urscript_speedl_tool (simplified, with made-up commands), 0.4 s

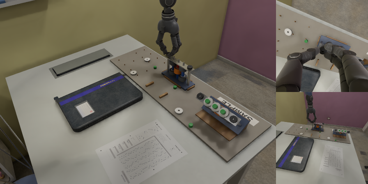R 121 556 965, 3 100 -1, 78 -3 -62, 13, tips 0 -18 177, 15 17 178, -15 17 177. Base. Camera 705, -4 65 76, 100 7 0

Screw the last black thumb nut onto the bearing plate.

speedl(in_tool([0.005, 0.002, -0.004, -0.01, -0.07, 1.85]), a=5)
rq_move(255)
set_thumb([0.000, 0.000, 0.000])
set_index([0.000, 0.000, 0.000])
set_middle([0.000, 0.000, 0.000])
set_base([0.000, 0.000, 0.000])
